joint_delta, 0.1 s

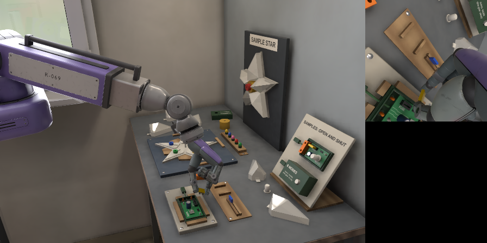R joints 40 73 60 -20 -50 -19, 454 -417 59, -47 -29 -84, 86 -38 -35, 0, tips 15 33 122, 16 64 122, 7 34 77, -8 29 70, -17 31 62. Torso joints 706. Base. Camera 109 -1011 542, 42 82 -38, 88 -47 -6

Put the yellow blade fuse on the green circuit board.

R549522522661433424499t501509497i501492498m500499497r500500496l501500498 B500500500
